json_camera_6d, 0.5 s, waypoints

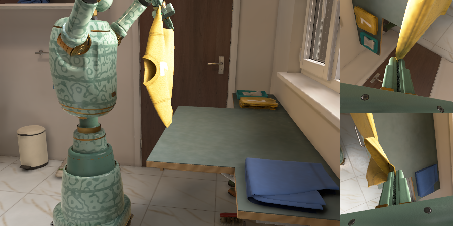R -49 -469 1337, 42 86 30, 90 -36 -25, 2. L 8 -458 1685, 44 68 59, -90 35 26, 2. Base. Camera 1289, 1 -97 -26
{"right": {"position": [-0.049, -0.469, 1.337], "rotation": [0.106, -0.373, 0.922, 0.900, -0.358, -0.249], "gripper": 0.002}, "left": {"position": [0.008, -0.458, 1.685], "rotation": [0.036, 0.645, -0.763, -0.899, 0.354, 0.257], "gripper": 0.002}, "base": [0.000, 0.000, 0.000]}

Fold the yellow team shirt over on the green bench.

{"right": {"position": [-0.067, -0.465, 1.340], "rotation": [0.105, -0.373, 0.922, 0.900, -0.359, -0.248], "gripper": 0.000}, "left": {"position": [-0.011, -0.453, 1.688], "rotation": [0.037, 0.645, -0.763, -0.900, 0.354, 0.256], "gripper": 0.000}, "base": [0.000, 0.000, 0.000]}
